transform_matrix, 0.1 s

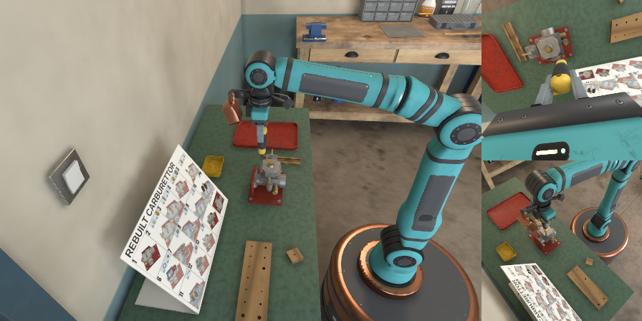R 615 121 289, 0 0 -100, -26 97 0, 31. Camera 338 846 871, 33 -67 -66, -91 -41 -4
matrix: -0.966 -0.260 -0.002 0.615 -0.260 0.966 -0.004 0.121 0.002 -0.003 -1.000 0.289; gripper: 0.031

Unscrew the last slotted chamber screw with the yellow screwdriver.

matrix: -0.966 -0.260 -0.002 0.615 -0.260 0.966 -0.004 0.121 0.003 -0.003 -1.000 0.285; gripper: 0.022
